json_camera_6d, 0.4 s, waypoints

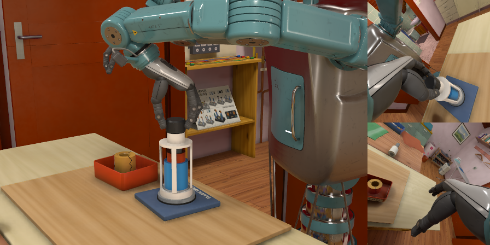R -147 -149 1314, 1 97 25, -98 6 -21, 96, tips 15 -12 123, 21 106 124, 4 106 125. L -17 -1 1003, 1 96 26, -100 2 -3, 35, tips 17 -21 124, 22 -71 125, 4 -71 125. Base. Camera 447, -1 -97 -25
{"right": {"position": [-0.147, -0.149, 1.314], "rotation": [0.221, 0.245, -0.944, -0.975, 0.062, -0.212], "gripper": 0.096, "thumb": [0.015, -0.012, 0.123], "index": [0.021, 0.106, 0.124], "middle": [0.004, 0.106, 0.125]}, "left": {"position": [-0.017, -0.001, 1.003], "rotation": [0.034, 0.264, -0.964, -0.999, 0.019, -0.031], "gripper": 0.035, "thumb": [0.017, -0.021, 0.124], "index": [0.022, -0.071, 0.125], "middle": [0.004, -0.071, 0.125]}, "base": [0.000, 0.000, 0.000]}

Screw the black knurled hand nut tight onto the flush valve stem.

{"right": {"position": [-0.147, -0.149, 1.314], "rotation": [0.221, 0.244, -0.944, -0.975, 0.062, -0.212], "gripper": 0.096, "thumb": [0.015, -0.012, 0.123], "index": [0.021, 0.106, 0.124], "middle": [0.004, 0.106, 0.125]}, "left": {"position": [-0.017, -0.001, 1.003], "rotation": [0.117, 0.249, -0.961, -0.993, 0.039, -0.111], "gripper": 0.043, "thumb": [0.016, -0.017, 0.124], "index": [0.022, -0.076, 0.125], "middle": [0.004, -0.077, 0.125]}, "base": [0.000, 0.000, 0.000]}
